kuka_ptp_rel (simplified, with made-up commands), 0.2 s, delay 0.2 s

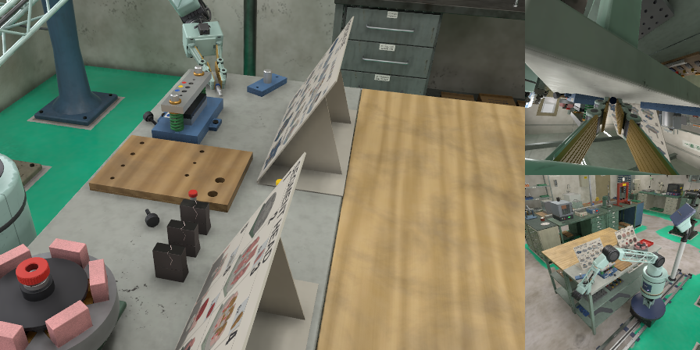R joints 14 62 77 -44 102 -28, 661 -393 874, -82 -49 -30, 51 -86 0, 17. Torso joints 15. Base. Camera -727 -860 1515, 81 18 -56, 24 -97 2

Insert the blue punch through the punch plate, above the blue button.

PTP_REL {A1 0.02, A2 -1.85, A3 0.11, A4 -0.30, A5 1.27, A6 -1.27}
GRIP(0.4)
